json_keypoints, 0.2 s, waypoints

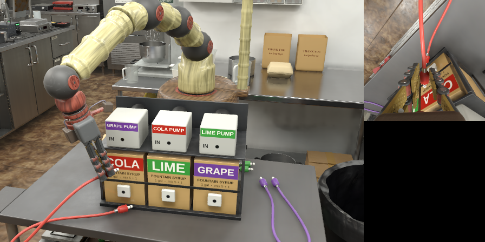R 769 -68 166, -24 19 -95, -62 -79 0, 20. Base. Camera 1604 412 697, -89 -27 -38, -29 96 0
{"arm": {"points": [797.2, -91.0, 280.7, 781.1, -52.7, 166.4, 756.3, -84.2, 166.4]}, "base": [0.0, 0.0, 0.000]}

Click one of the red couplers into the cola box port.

{"arm": {"points": [800.8, -79.4, 261.7, 775.0, -52.9, 147.1, 765.1, -70.7, 147.0]}, "base": [0.2, 0.0, 0.000]}
